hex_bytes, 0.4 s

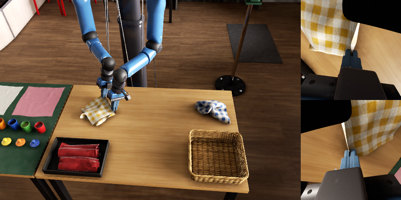R -323 1118 1138, -26 95 -18, -78 -31 -54, 3. L -249 1120 1031, -25 95 -18, 78 31 54, 4. Base. Camera 1156, -2 72 70, 100 3 0

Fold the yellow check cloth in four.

80776F8488128037FFFB77FD89B83C7D88107F5FBC800800800
